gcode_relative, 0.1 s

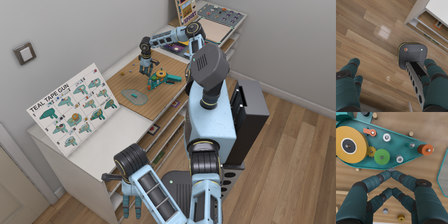R 352 -572 69, 0 -1 -100, 41 91 -1, 0, tips 19 -9 130, 19 6 130, -19 6 130, -19 -5 130. L 302 329 297, 0 0 -100, 0 -100 0, 112, tips 19 66 131, 19 -66 131, -19 -66 131, -19 66 131. Base. Camera 227 640 1064, -2 -66 -75, -100 -3 6

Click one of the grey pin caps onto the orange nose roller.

T1 G91 G1 X-1.3 Y15.7 Z0.8 A0.1 B0.2 C5.9 S0.0
